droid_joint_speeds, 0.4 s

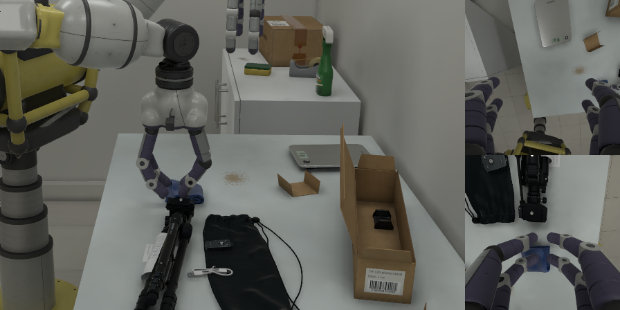R joints 133 37 -120 103 -60 80 32, 667 -269 60, 0 1 -100, -92 -39 0, 21, tips 29 -23 235, 29 23 235, -29 23 234, -29 -23 234. L joints 146 24 -115 83 -44 97 -21, 648 188 323, 0 0 -100, 30 -95 0, 202, tips 29 117 235, 29 -117 235, -29 -117 235, -29 117 235. Torso joints 334. Camera 1399 -1693 724, -36 87 -35, 92 39 3

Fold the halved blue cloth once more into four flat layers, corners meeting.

[0.01, 0.05, -0.02, 0.09, -0.09, -0.11, 0.05, 0.90, 0.000, 0.000, 0.000, 0.000, -0.003, 0.000, 0.000, 0.000, 0.000, 0.000, 0.000, 0.000, 0.00, 0.00, 0.00, 0.00, 0.00, 0.00, 0.00, 0.00, 0.000, 0.000, 0.000, 0.000, 0.000, 0.000, 0.000, 0.000, 0.000, 0.000, 0.000, 0.000, 0.000]
